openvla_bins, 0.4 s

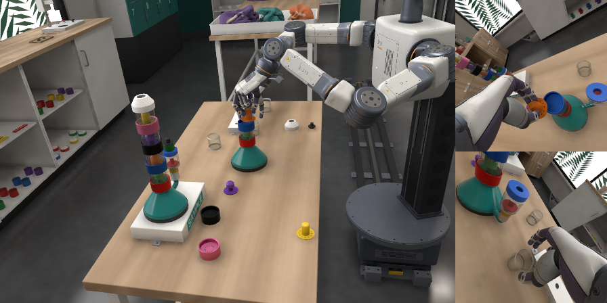R 104 -140 1606, 10 87 49, -91 28 -32, 62, tips 15 9 124, 24 85 125, 7 85 125, -10 40 66, -21 39 60. L 69 -139 1306, 10 86 49, 98 -17 9, 19, tips 15 -30 124, 23 -63 125, 6 -64 125, -10 -43 56, -22 -42 51. Camera 756, -10 -86 -49

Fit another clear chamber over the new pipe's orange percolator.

128 128 128 128 128 128 165 128 128 128 128 128 128 128 128 128 128 128 128 128 128 128 124 130 152 128 128 128 11 128 128 128 128 128 128 128 128 128 128 128 128 128 128 128
